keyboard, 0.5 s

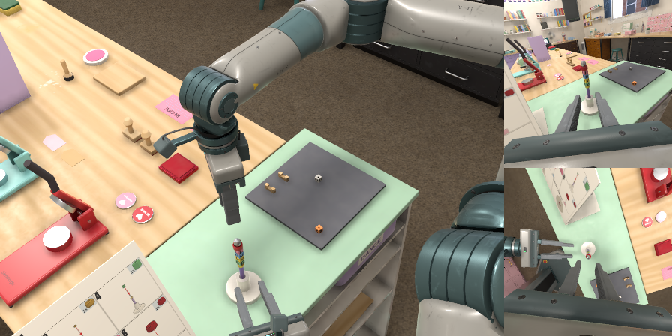R -104 758 629, 0 100 0, -28 0 96, 34. L -81 926 557, -27 35 90, 96 1 28, 36. Base. Camera 1833, -6 72 69, 100 8 0

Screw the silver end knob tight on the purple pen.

L> r1 s1
